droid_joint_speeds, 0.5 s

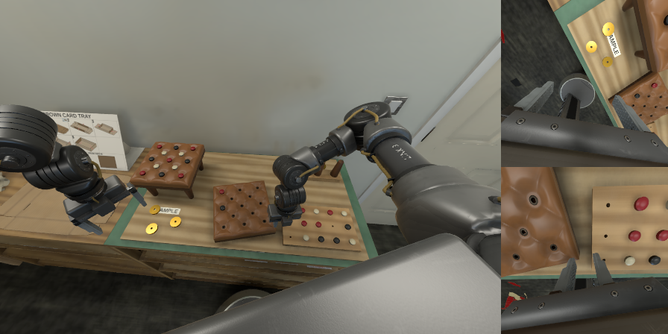R joints 81 30 -119 123 -65 -24 9, 365 -211 92, 0 0 -100, -15 -99 0, 32. L joints 112 40 -117 125 -70 7 21, 440 270 284, 0 0 -100, 48 -88 0, 110. Torso joints 903. Base. Head -16 49. Camera 126 -22 746, 63 -18 -75, -27 -96 0

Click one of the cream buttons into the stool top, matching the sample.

[-0.09, 0.47, -0.15, 0.24, 0.12, -0.27, -0.31, 0.71, -0.01, 0.00, 0.00, -0.01, 0.00, -0.01, -0.01, 0.00, 0.002, 0.000, 0.000, 0.000, 0.00, 0.00]
